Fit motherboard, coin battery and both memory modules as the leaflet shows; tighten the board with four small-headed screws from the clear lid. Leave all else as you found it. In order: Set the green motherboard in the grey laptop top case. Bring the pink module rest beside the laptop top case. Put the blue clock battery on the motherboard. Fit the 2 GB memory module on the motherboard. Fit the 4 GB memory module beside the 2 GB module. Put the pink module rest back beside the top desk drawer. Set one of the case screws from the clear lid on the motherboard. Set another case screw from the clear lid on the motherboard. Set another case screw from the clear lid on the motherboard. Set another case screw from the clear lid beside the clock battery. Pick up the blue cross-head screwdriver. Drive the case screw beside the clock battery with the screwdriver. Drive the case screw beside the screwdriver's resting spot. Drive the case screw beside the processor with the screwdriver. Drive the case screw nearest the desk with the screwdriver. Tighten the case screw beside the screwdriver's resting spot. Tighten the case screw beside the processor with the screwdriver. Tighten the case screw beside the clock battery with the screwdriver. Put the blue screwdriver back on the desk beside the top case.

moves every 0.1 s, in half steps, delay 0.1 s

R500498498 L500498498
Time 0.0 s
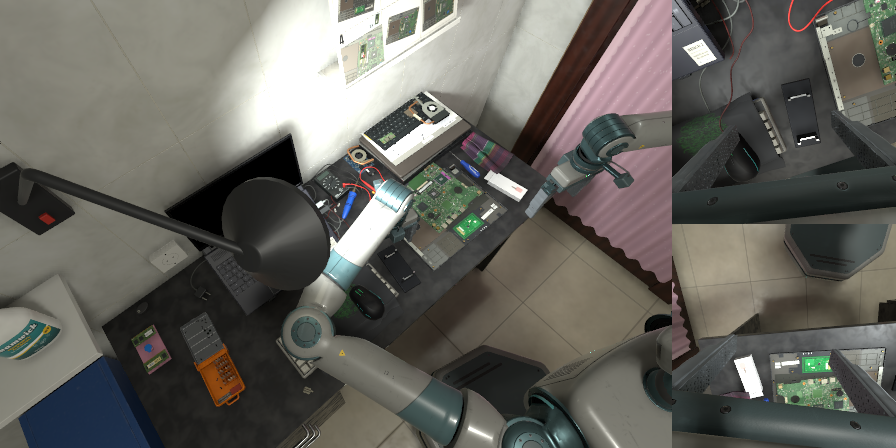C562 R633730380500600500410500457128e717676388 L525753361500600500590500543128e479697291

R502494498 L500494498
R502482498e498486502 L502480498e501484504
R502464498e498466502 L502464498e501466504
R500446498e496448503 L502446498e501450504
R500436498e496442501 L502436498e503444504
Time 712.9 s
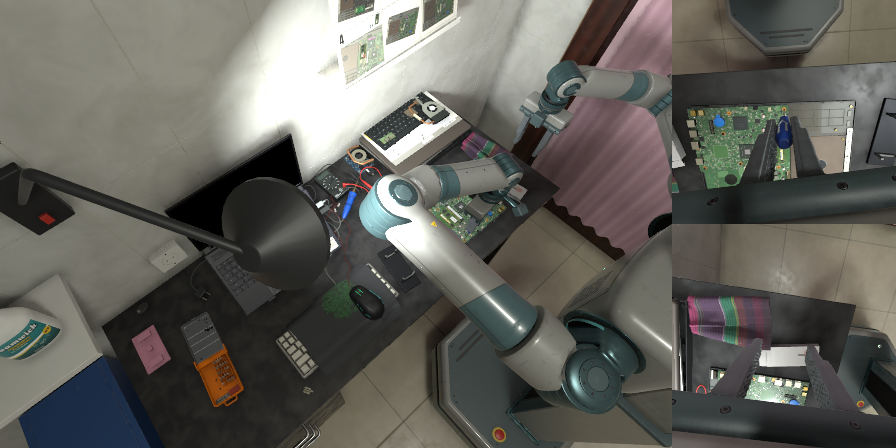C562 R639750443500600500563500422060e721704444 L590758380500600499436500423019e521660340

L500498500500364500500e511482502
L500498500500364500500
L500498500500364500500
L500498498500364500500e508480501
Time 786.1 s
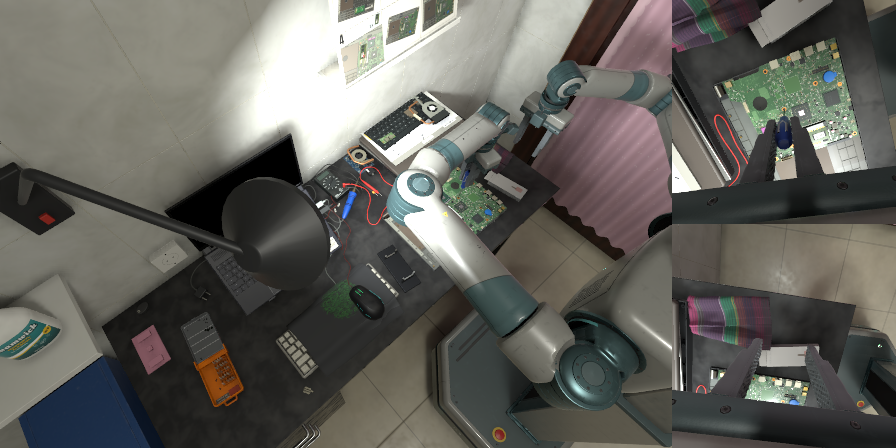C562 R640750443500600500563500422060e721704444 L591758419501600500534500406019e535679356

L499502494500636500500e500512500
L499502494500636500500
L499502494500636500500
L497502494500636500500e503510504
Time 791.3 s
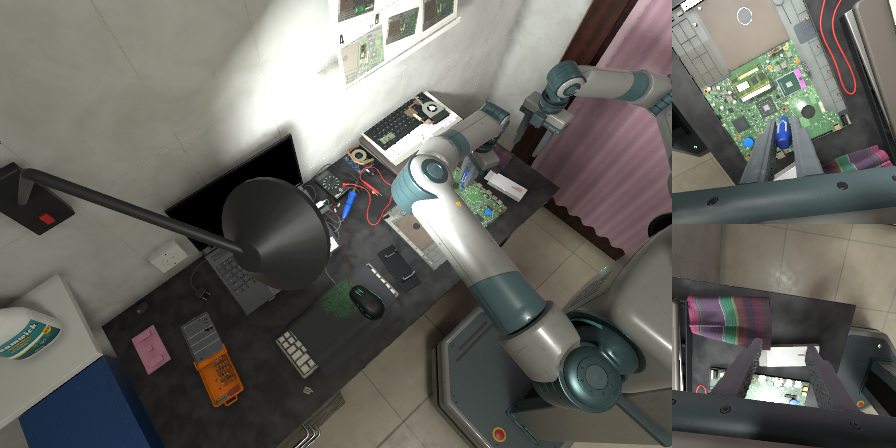C562 R640750443500600500563500422060e721704444 L590757419500600500467500594019e538667356

hold
hold
hold
L502498498
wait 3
L499500496
L499502496
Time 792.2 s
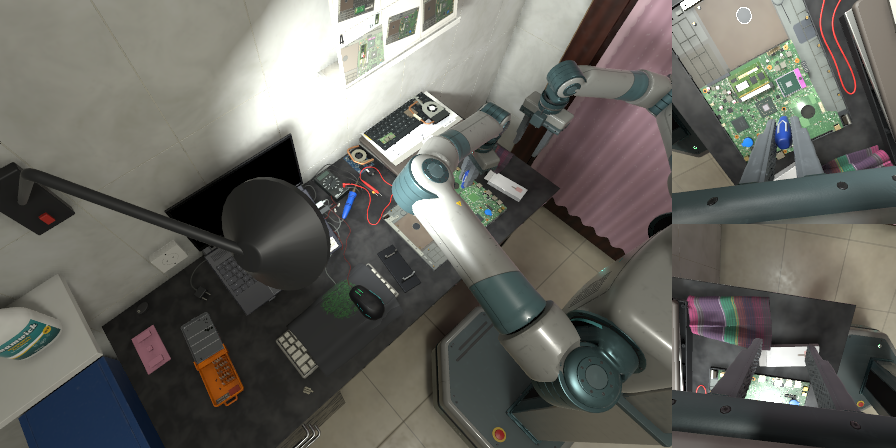C562 R640750443500600500563500422060e721704444 L591758419499600500467500594019e538667356

L499502496
hold
hold
L499496496
L500494498
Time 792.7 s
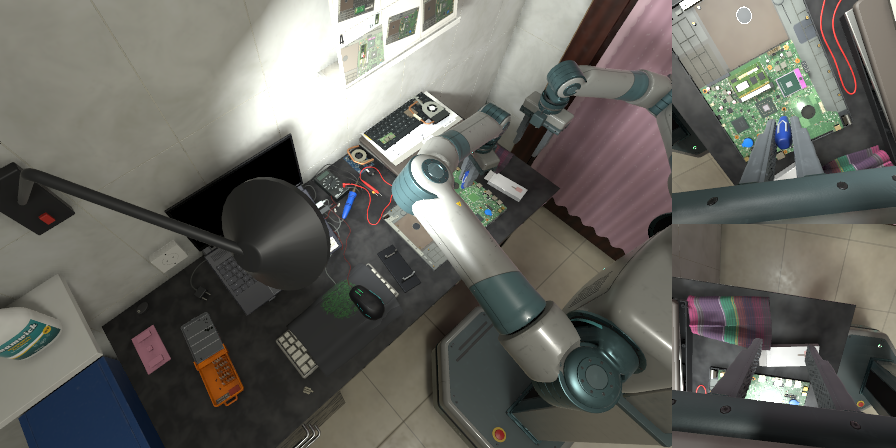C562 R640750443500600500563500422060e721704444 L591758419499600500467500594019e538667356

L500492498
L502494498
hold
L502500498
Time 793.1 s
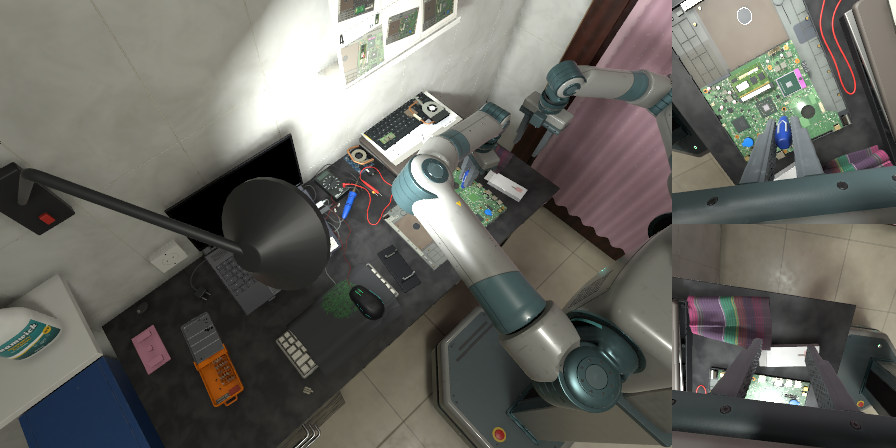C562 R640750443500600500563500422060e721704444 L590757419499600500467500594019e538667356

hold
hold
hold
L499502496
L499504496
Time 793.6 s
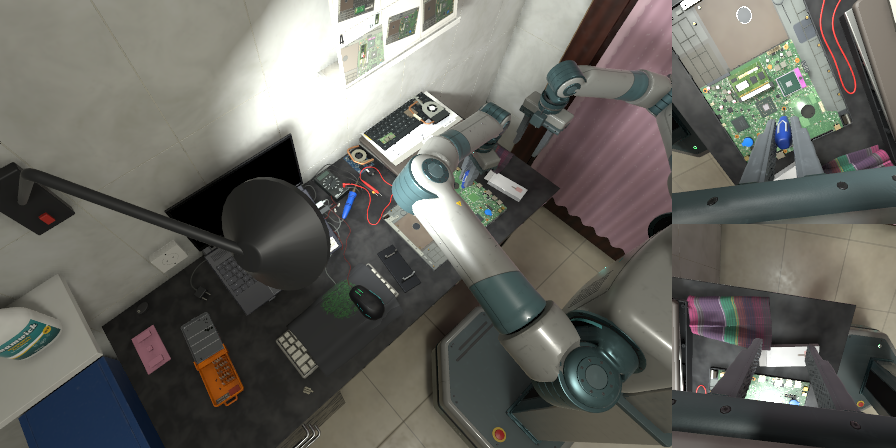C562 R640750443500600500563500422060e721704444 L591758419499600500467500594019e538667356

hold
hold
L500496498e504496501
L500492498
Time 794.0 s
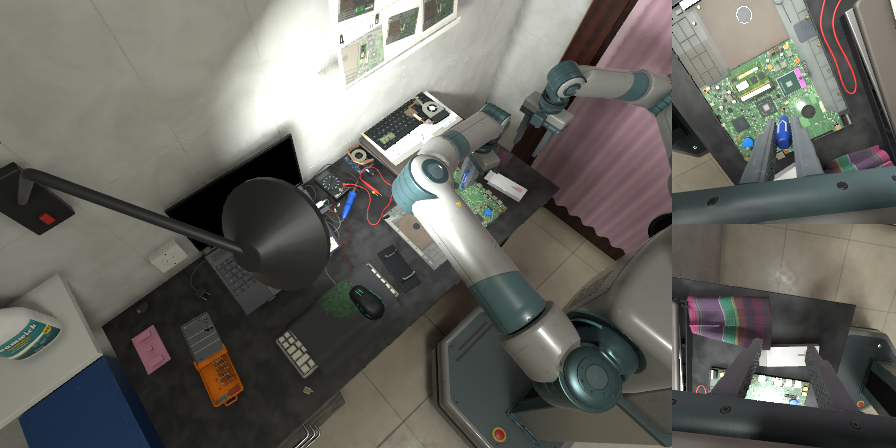C562 R640750443500600500563500422060e721704444 L591758419499600500467500594019e538667356

hold
L499494496
L499498496
L497500496
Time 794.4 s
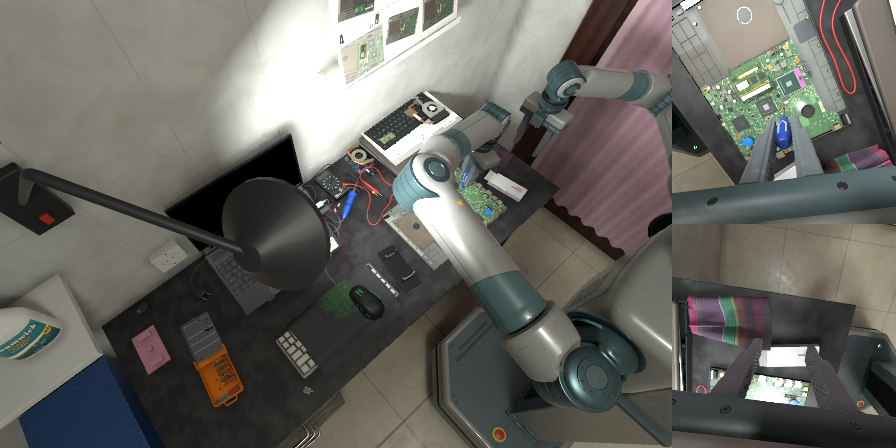C562 R640750443500600500563500422060e721704444 L591757419499600500467500594019e538666356

hold
L499500496
hold
hold
L500498498
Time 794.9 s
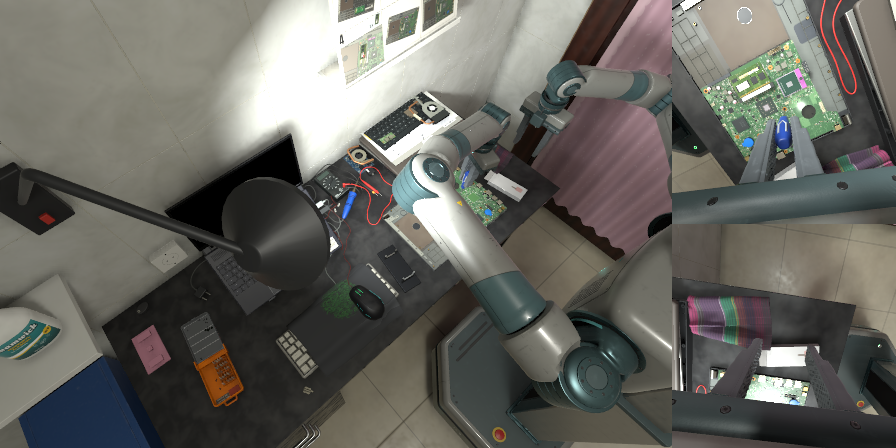C562 R639750443500600500563500422060e721704444 L591758419499600500467500594019e538666356

hold
L500500498
L500502498
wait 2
L498500498502530500500
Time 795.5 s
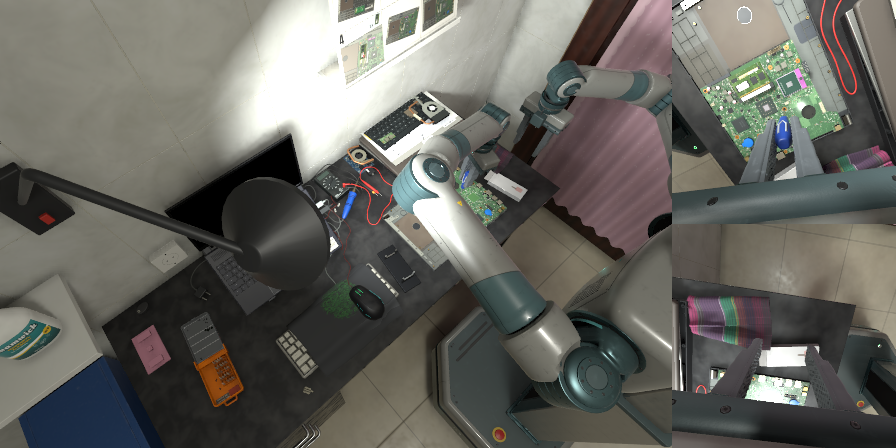C562 R640750443500600500563500422060e721704444 L590758419499600500467500594019e538666356

L498500498502558500500
L498500498502578500500
L500500498500582500500e496518501
L500500498500584500500
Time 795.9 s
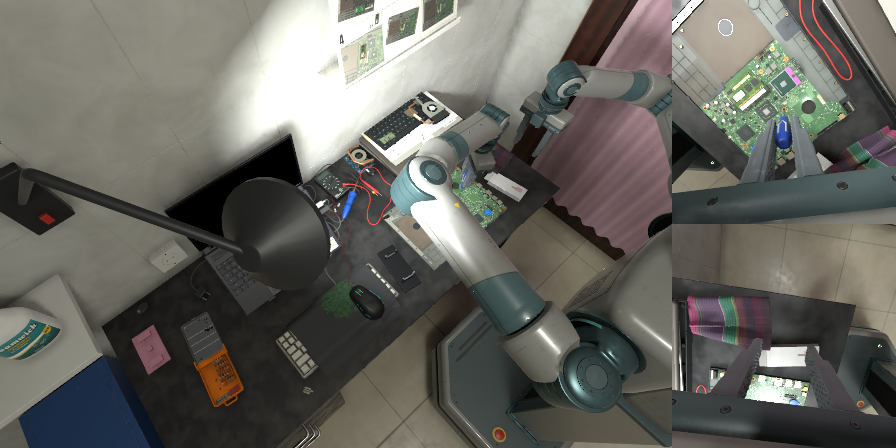C562 R640750443500600500563500422060e721704444 L590758419500600501494499600019e537668356

L502500498500584500500
L502500498500584500500e501516504
L502500500500584500500
L502500500500584500500
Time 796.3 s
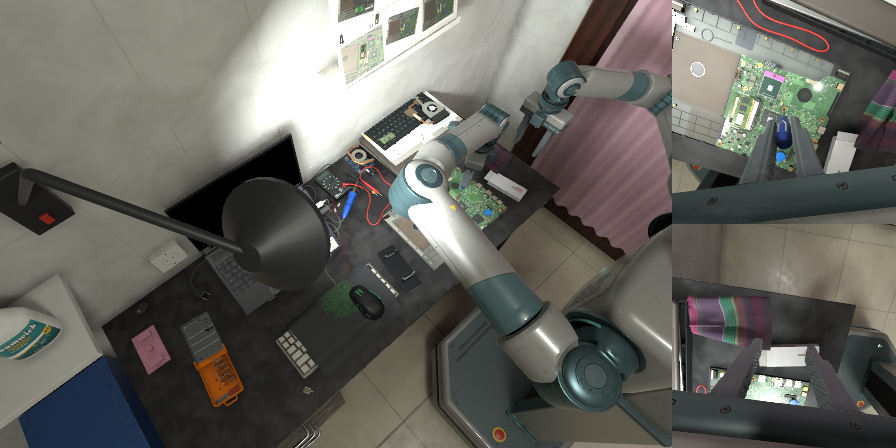C562 R640750443500600500563500422060e721704444 L590758419500600501545499589019e536670356

L502500500500584500500e503514504
L502500500500584500500
L500500500500584500500
L500500498500584500500
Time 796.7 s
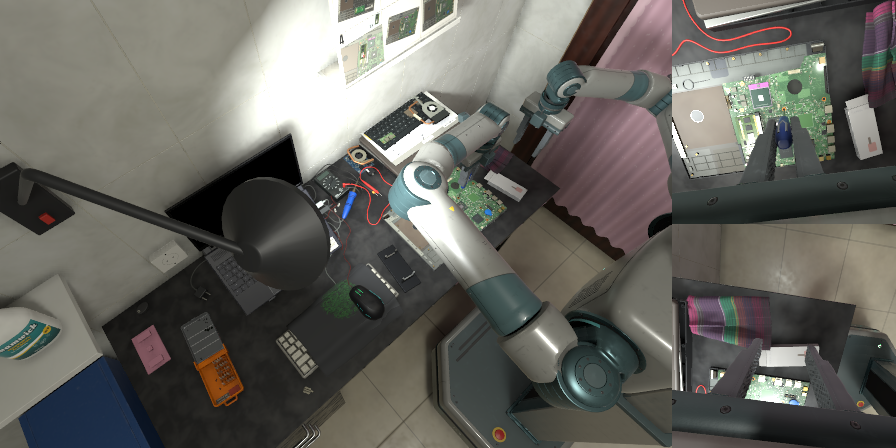C562 R640750443500600500563500422060e721704444 L590758419500600500584500555019e536672356

L500502498500584498500e498514500
L501502496500582500500
L501502496500578500500
L503502495500554500500
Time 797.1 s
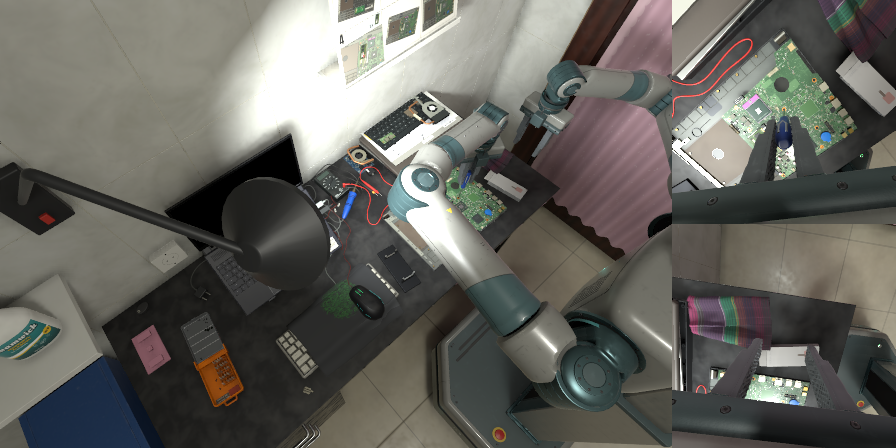C562 R640750443500600500563500422060e721704444 L591758419501600500600499505019e535674356

L502502498500528500500
hold
hold
hold
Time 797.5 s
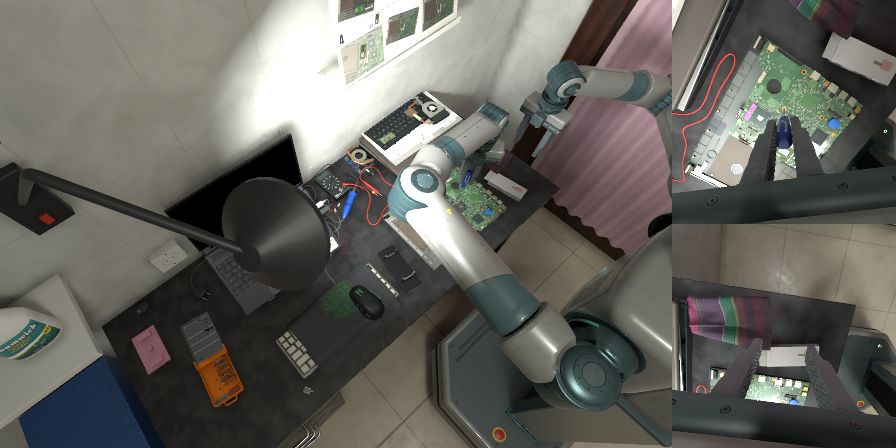C562 R640750443500600500563500422060e721704444 L591758419500600500598500481019e536675356

L501504496
L501506496500504500500
L501508496500538500500
L501508496500576498500e500514502
L501508496500604498500e500514502
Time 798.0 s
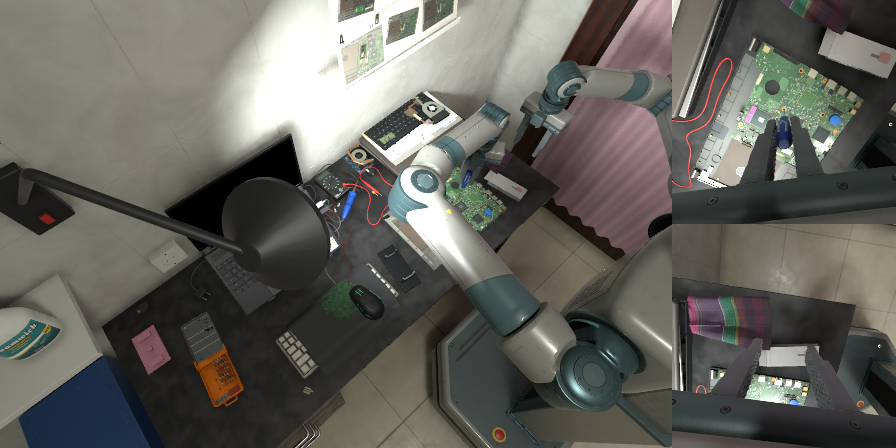C562 R640750443500600500563500422060e721704444 L591758419500600500595500468019e536676356

L501508496500612498500e500514502
L501508496500614500500
L501508496500616500500
L501508496500616500500
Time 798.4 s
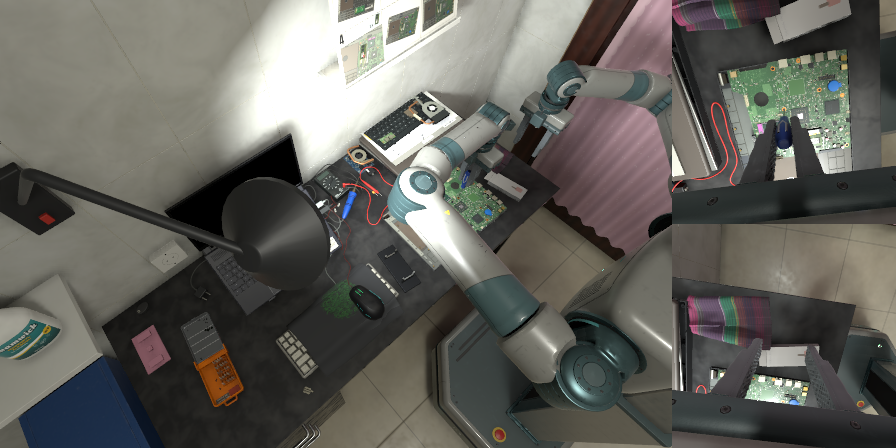C562 R640750443500600500563500422060e721704444 L591758419500600500552499415019e535677356

L501508496500616500500e500512500
L501508494500614500500
L501508494500614500500
L499508494500616500500
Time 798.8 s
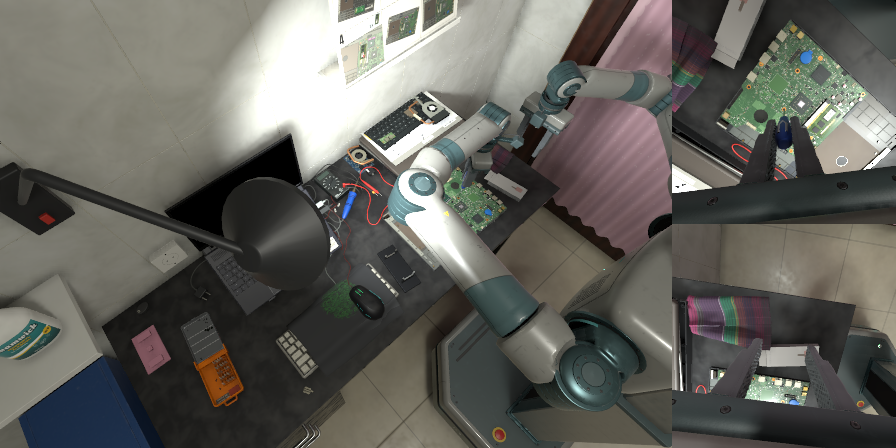C562 R640750443500600500563500422060e721704444 L591758419500600499483499401019e535678356

L499508496500616498500e500514502
L497508496500616498500e500512502
L499508496500614498500e498510498
L499508496500614500500e498514498
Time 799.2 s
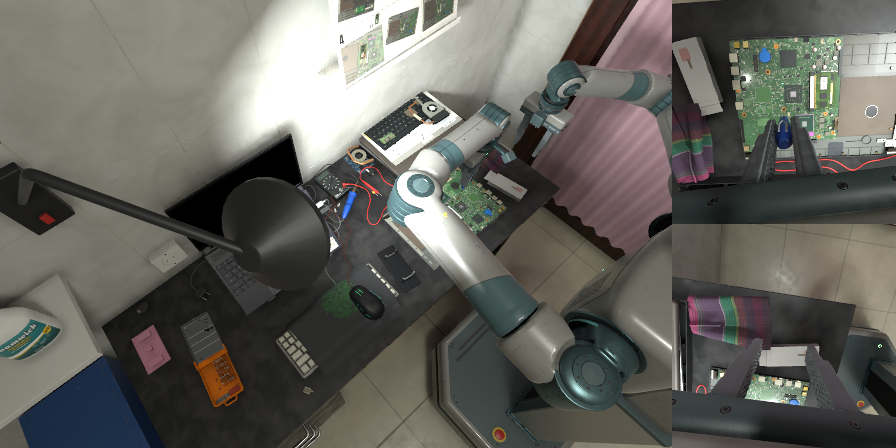C562 R639750443500600500563500422060e721704444 L591758419500600499422499437019e535680356

L499508496500616500500e498514498
L497508496500616500500e500514502
L497508496500610498500e495512497
L497508496500576498500
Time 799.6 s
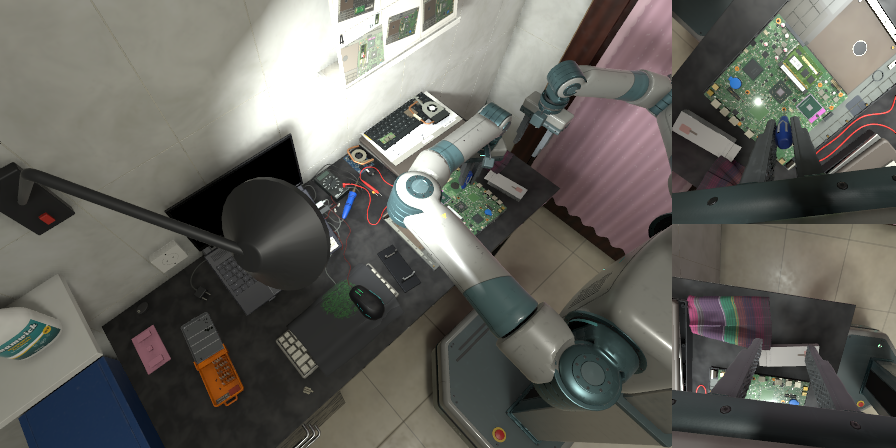C562 R640750443500600500563500422060e721704444 L591758418499600499400499504019e535681356

hold
L499508496500510500500
hold
hold
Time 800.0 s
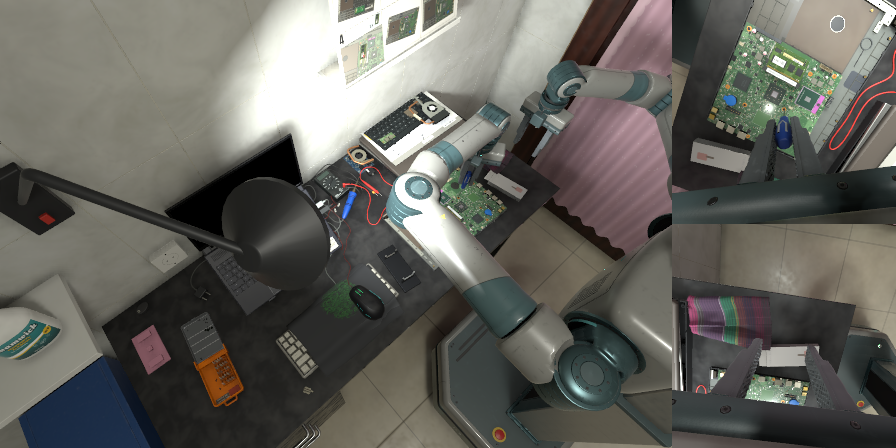C562 R640750443500600500563500422060e721705444 L591758418499600500404500529019e534681356

L499500496
L500494498500492500500
L502492498500452500500
L502492498500406500500
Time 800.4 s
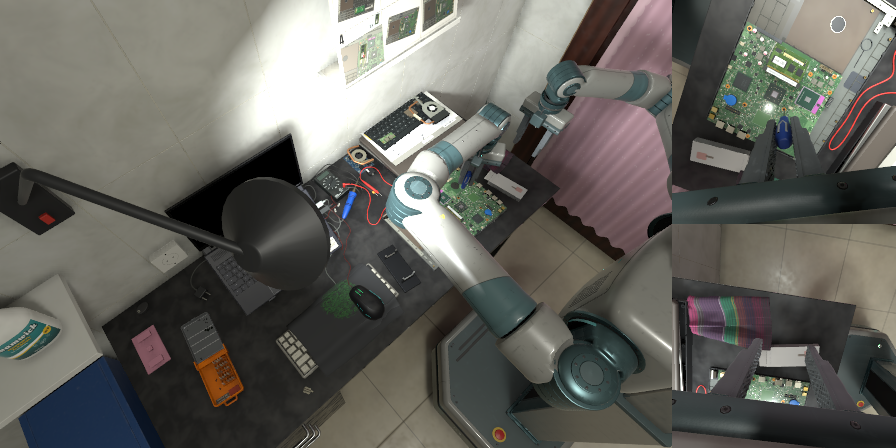C562 R639750443500600500563500422060e721705444 L591758419499600500403500526019e534681356

L503494495500376500500e505494503
L502496498500368500500
L502498498500366502500
L502500500500366502500e504494501
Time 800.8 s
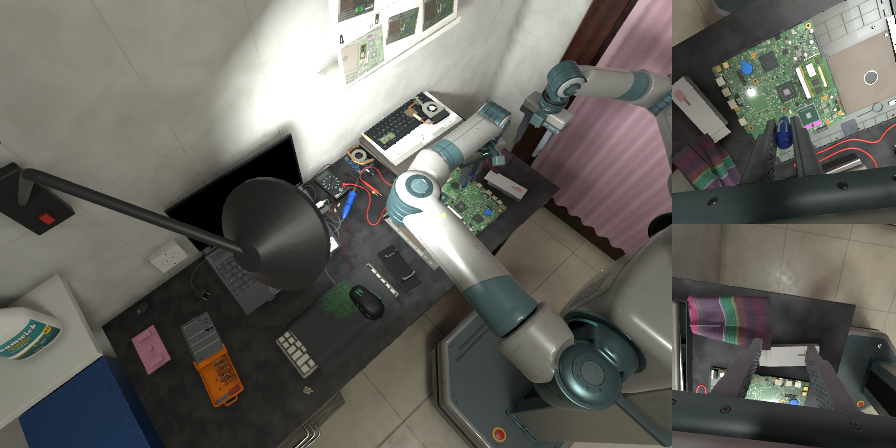C562 R639750443500600500563500422060e721704444 L591757419500600499411500454019e535680356

L502500500500364502500
L500498500500364502500e504492501
L500496498500364500500
L500496498502366500500e505490503
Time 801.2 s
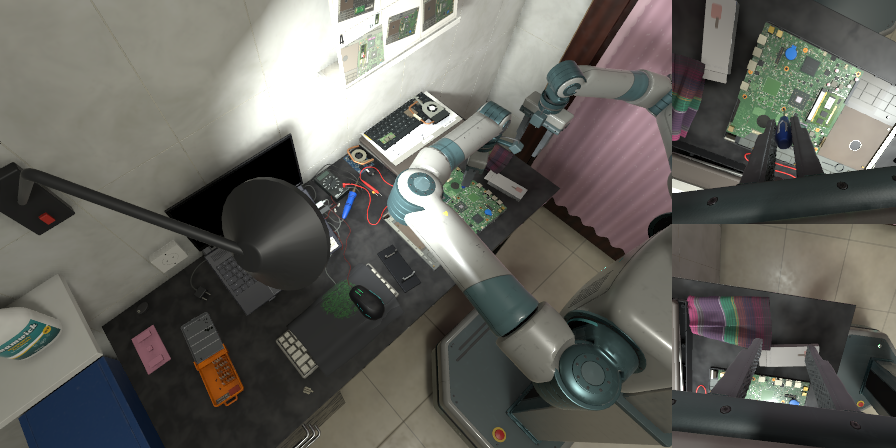C562 R640750443500600500563500422060e721704444 L591757419500600499476499403019e535679356

L500498500502366500500
L500498500500366500500e504488501
L498498498500364500500
L498498498500364500500
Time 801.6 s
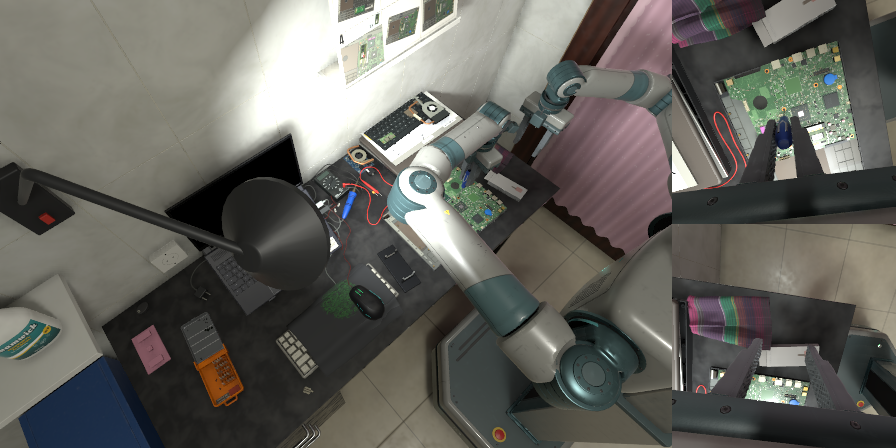C562 R640750443500600500563500422060e721704444 L591757419501600500557499418019e535676356

L498498498500364500500e504488501
L498498498500364500500
L498496498500364500500
L499498496500364500500e504484499
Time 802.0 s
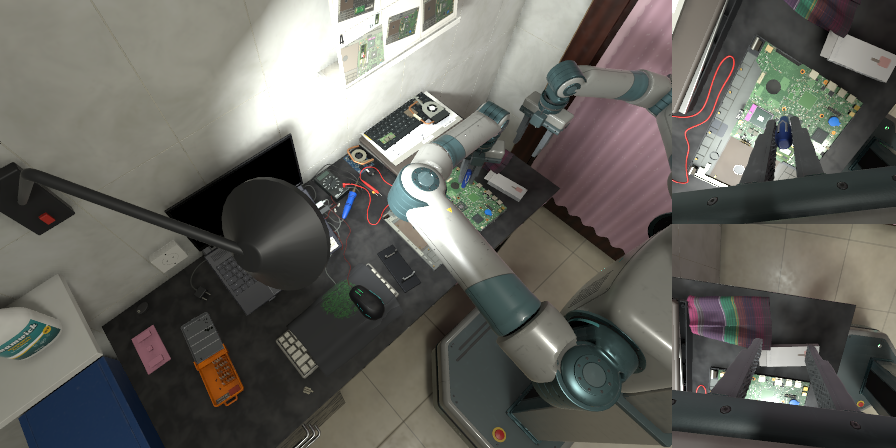C562 R640750443500600500563500422060e721704444 L591757419501600500599499488019e536674356

L497498496500364500500
L497498494500366500500
L499496494500366500500e506482501
L499498494500364500500
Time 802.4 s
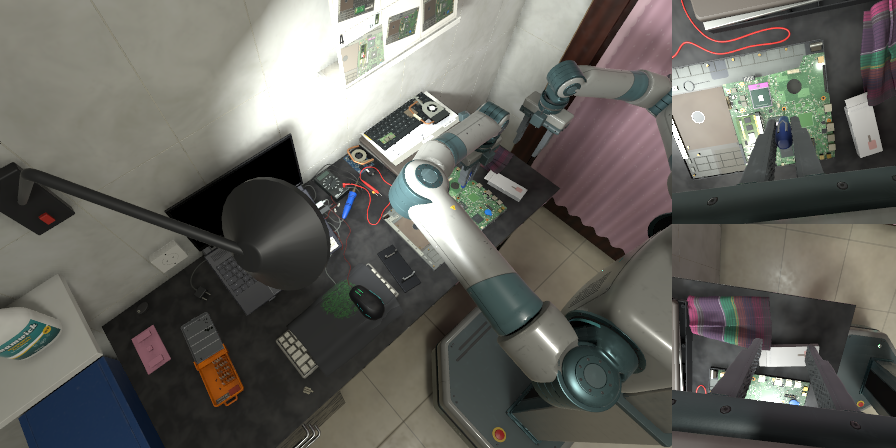C562 R640750443500600500563500422060e721704444 L590757419500600500575500567019e536671356

L499498496500364500500
L499498496500364500500e511480502
L499498496502368500500
L499496496502402500500
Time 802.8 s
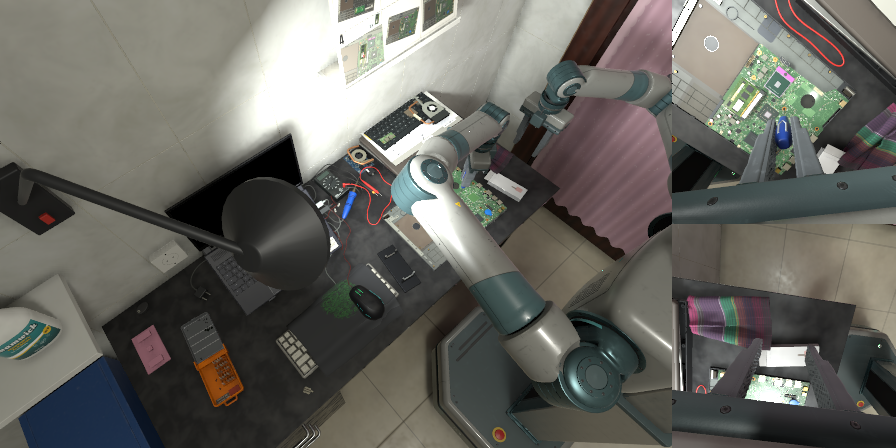C562 R640750443500600500563500422060e721704444 L590757419500600500499500600019e537667356

L499496496500448500500
hold
L500498498500496500500
hold
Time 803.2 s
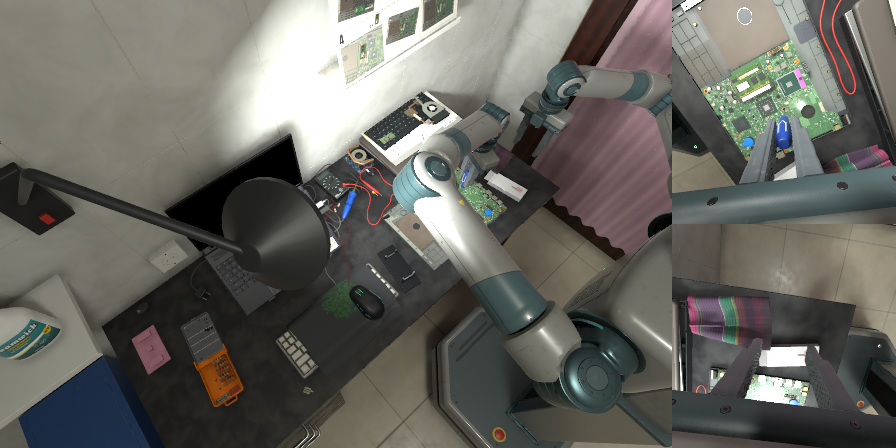C562 R640750443500600500563500422060e721704444 L590757419500600500467500594019e538664356

hold
L499498496
L499500496
L499502496
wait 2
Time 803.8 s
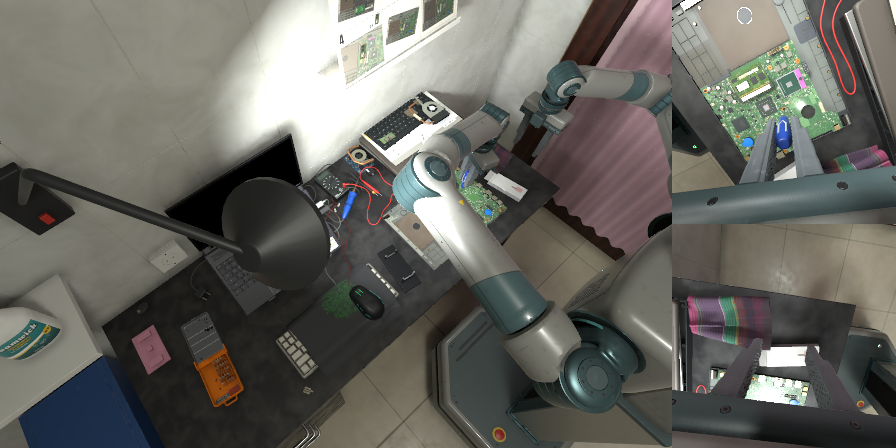C562 R640750443500600500563500422060e721704444 L590757419500600500467500594019e538665356

hold
L499502496
hold
L499502496
hold
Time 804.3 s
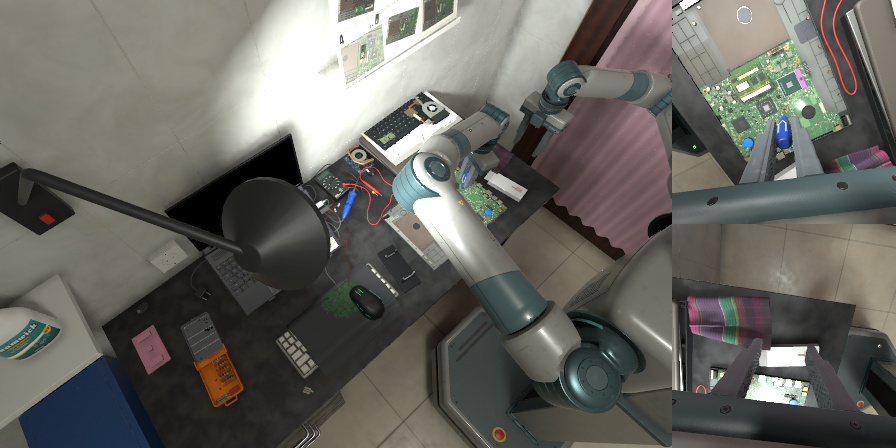C562 R640750443500600500563500422060e721704444 L590758418500600500467500594019e538665356

hold
L500498498
L500494498
hold
L500494498
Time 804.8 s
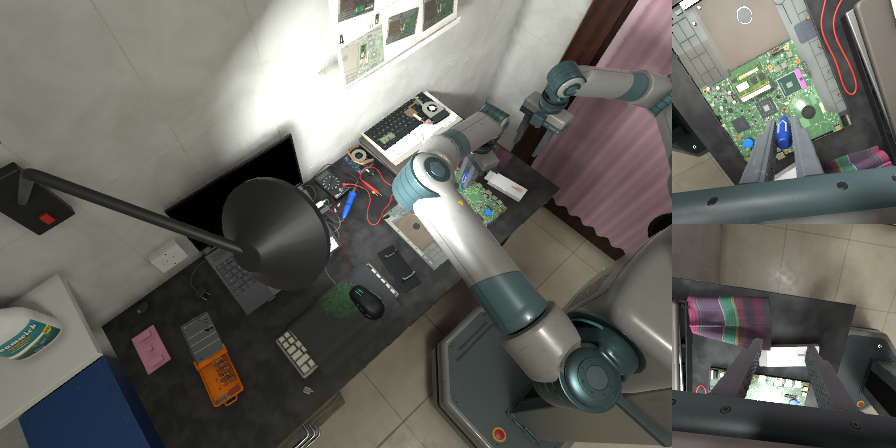C562 R640750443500600500563500422060e721704444 L590758418500600500467500594019e538665356

L500498498
hold
L500500498
hold
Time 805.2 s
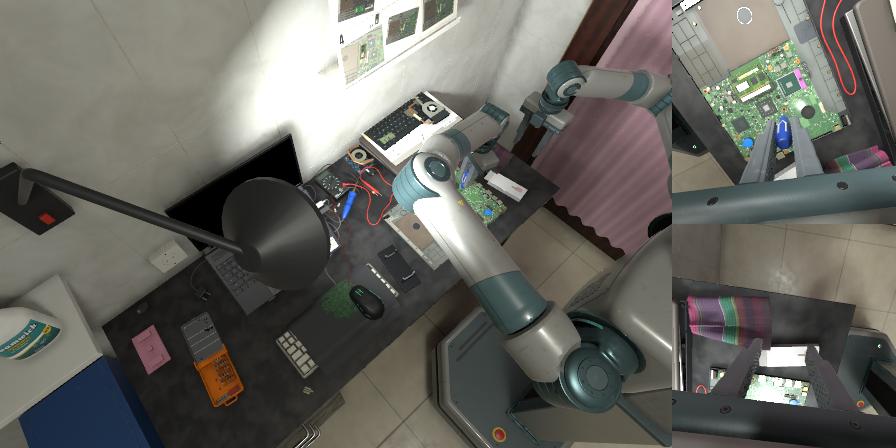C562 R640750443500600500563500422060e721704444 L590758419500600500467500594019e538665356

hold
hold
L499500496
L499502496
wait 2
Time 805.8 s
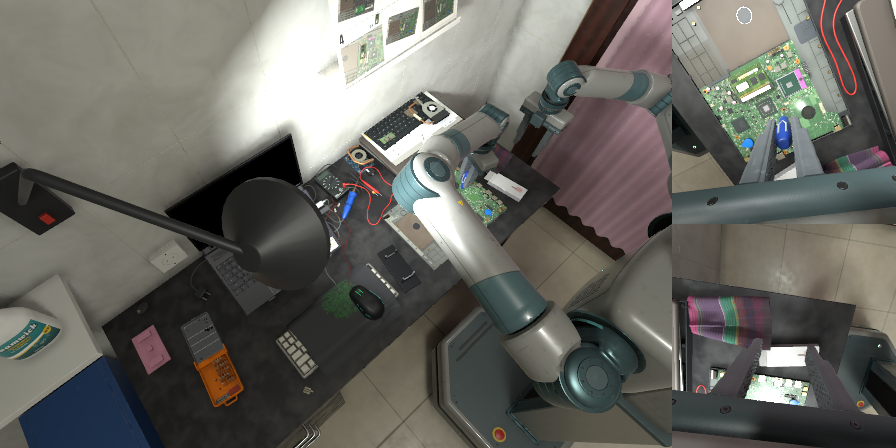C562 R640750443500600500563500422060e721704444 L590758419500600500467500594019e538665356

L500502498
L500502498500508500500
L500504498500546500500
L500504498500592500500e499520504
L500504500500624500500
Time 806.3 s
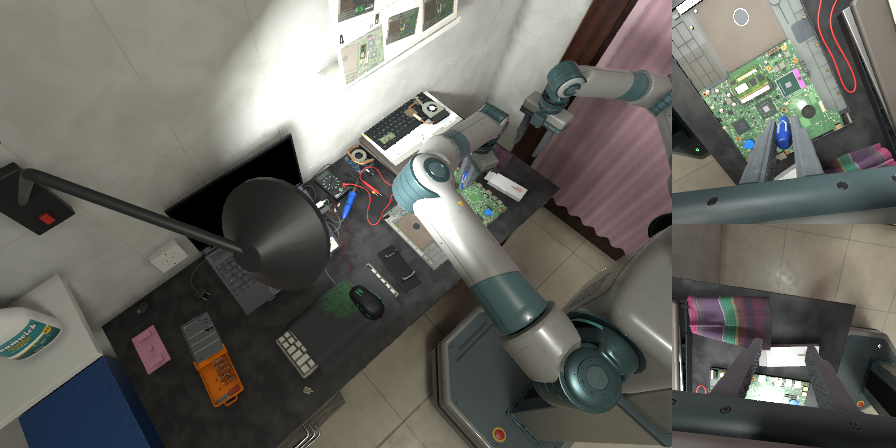C562 R640750443500600500563500422060e721704444 L590758419500600500475500597019e538666356

L500502500500634500500
L500502500500636500500e496526503
L500502500500636500500
L502502500500638500500
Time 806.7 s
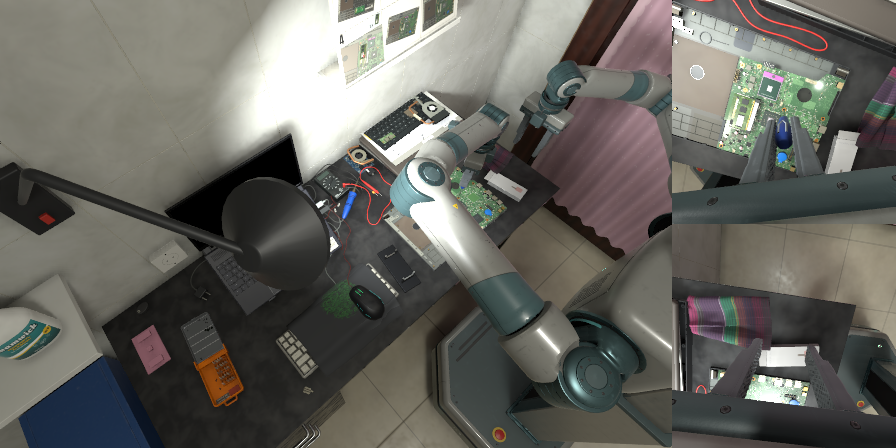C562 R640750443500600500563500422060e721704444 L590758419500600500551500586019e537669356

L502502500500638500500e498524502
L502502500500638500500
L504502497500638500500
L504502497500638500500e500518502
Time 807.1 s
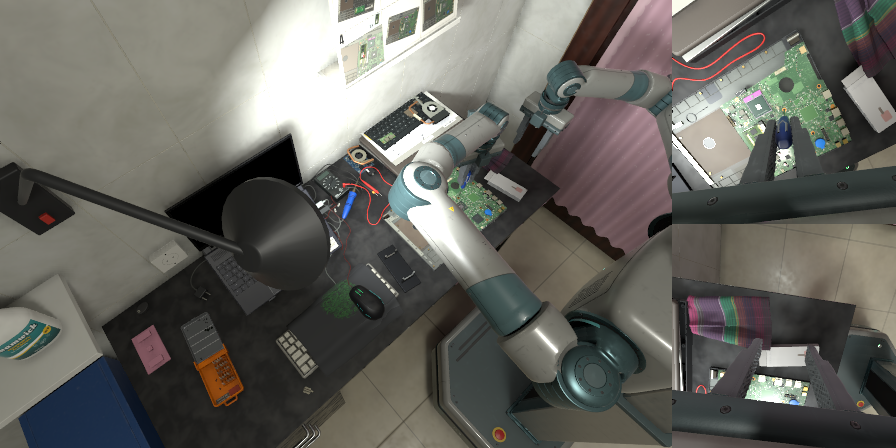C562 R640750443500600500563500422060e721704444 L590758420500600500598500518019e536673356

L503502495500636500500
L503502495500636500500
L503502495500638500500e500516502
L501502496500638500500
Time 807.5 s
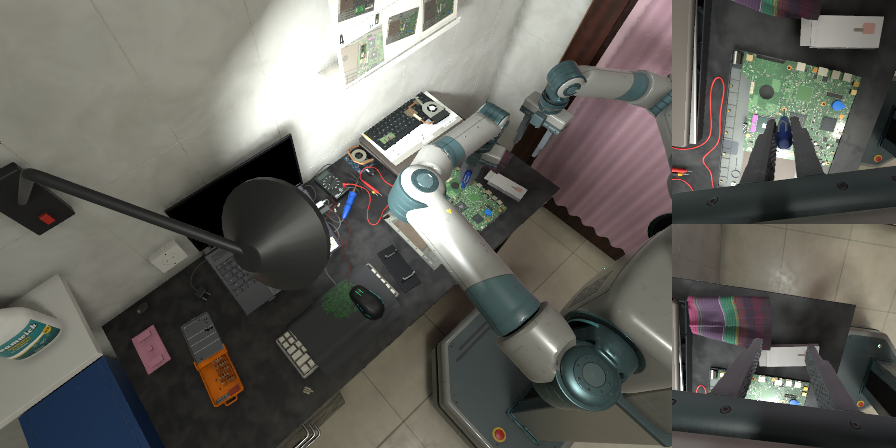C562 R640750443500600500563500422060e721704444 L591758419500600500579500439019e536676356

L501502494500638500500
L501502494500638500500e500518502
L501502494500638500500
L499502494500638500500e503512504
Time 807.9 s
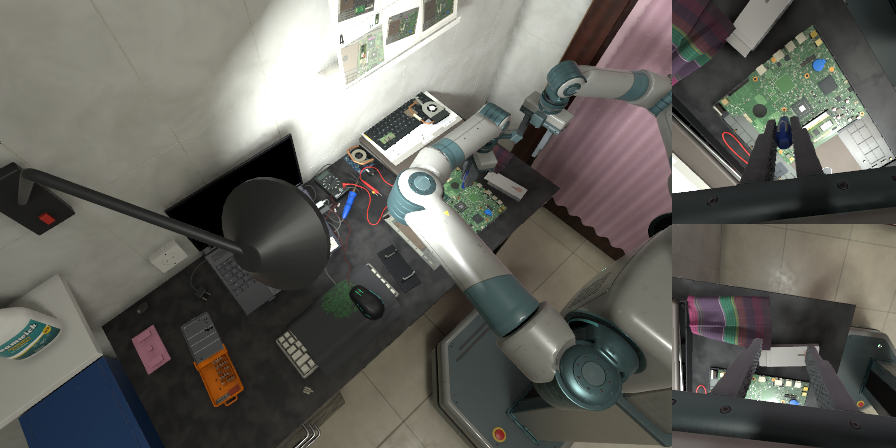C562 R640750443500600500563500422060e721704444 L591758419500600500505500400019e535678356

L499502494500636500500
L499502494500636500500
L497502494500638500500e498510498
L497502494500638500500
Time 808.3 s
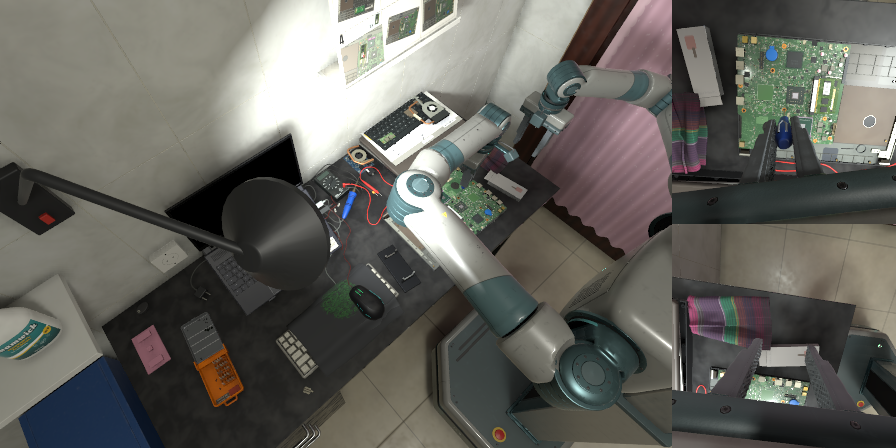C562 R640750443500600500563500422060e721704444 L591758419500600500429500430019e535680356

L497502496500638500500
L497502496500634500500e503510504
L497502496500598500500
L497502496500554500500
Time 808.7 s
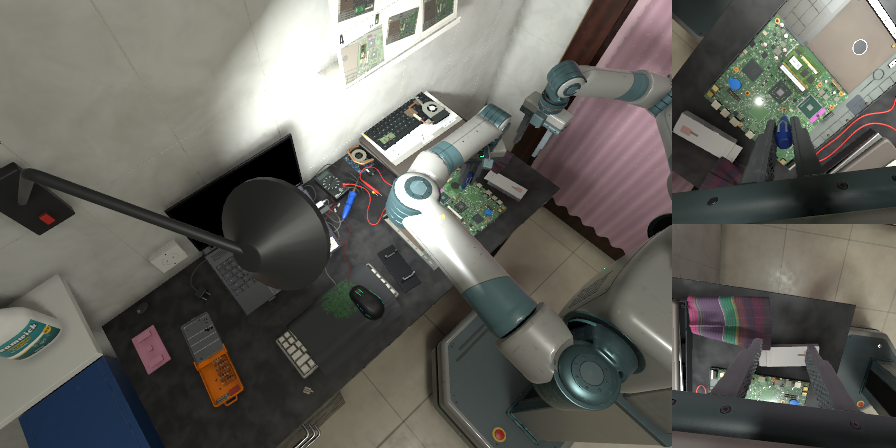C562 R640750443500600500563500422060e721704444 L591758418499600500400499507019e534681356

hold
hold
hold
L500500498500452500500
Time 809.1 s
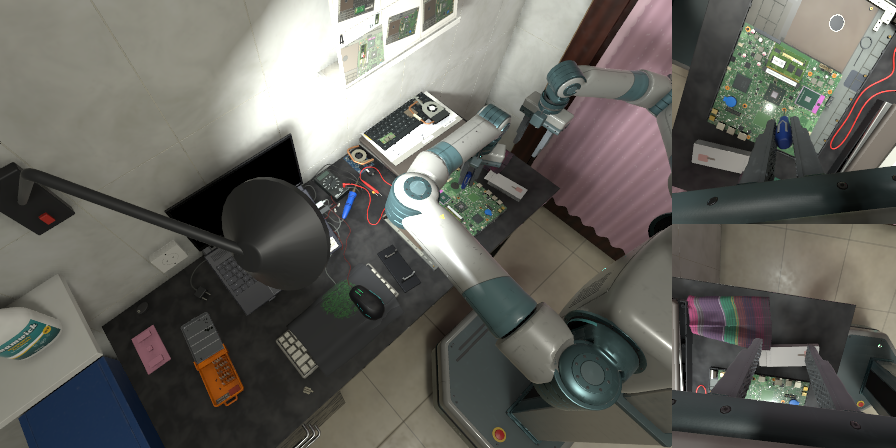C562 R640750443500600500563500422060e721704444 L591758418500600500405499530019e534681355

L502498498500406500500e507498505
L502498498500372500500
L502498498500366500500e507494505
L502498500500364500500
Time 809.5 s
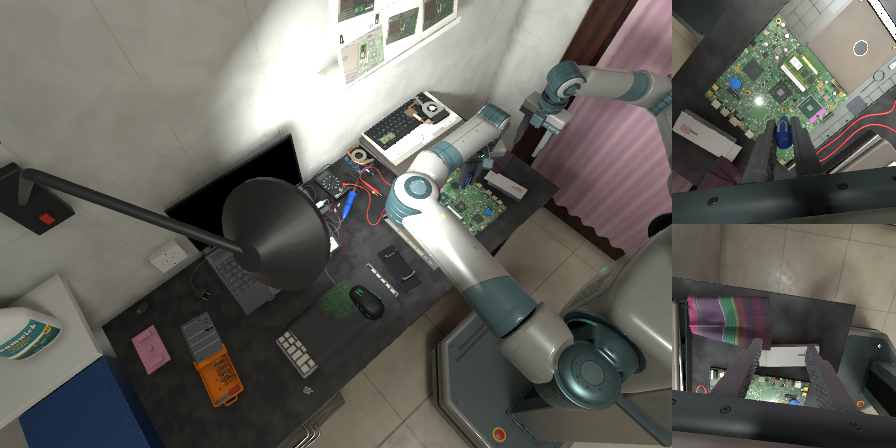C562 R640750443500600500563500422060e721704444 L591758418500600500401500485019e534680356

L502498500500364500500e509494507
L502498500500364500500
L502498500500366502500e507490503
L500498500500366502500
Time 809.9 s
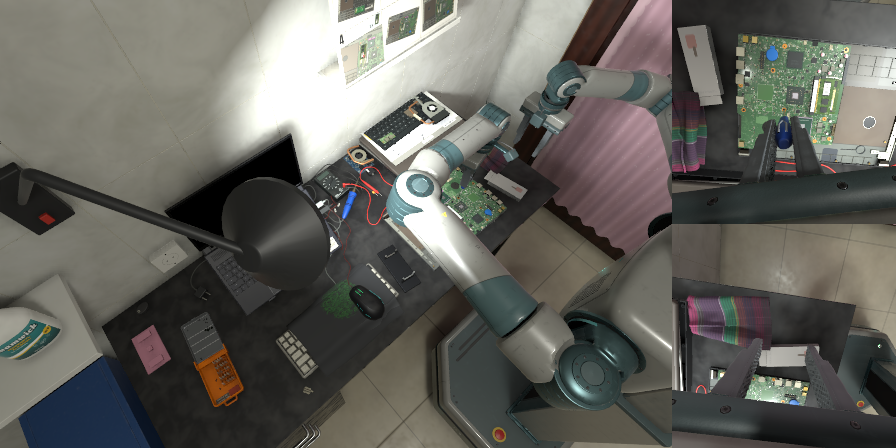C562 R640750443500600500563500422060e721704444 L591758419500600499446500416019e535679356

L500498500500366500500e504490501
L498498500500364500500
L498498500500364500500
L498498498500364500500e507490505
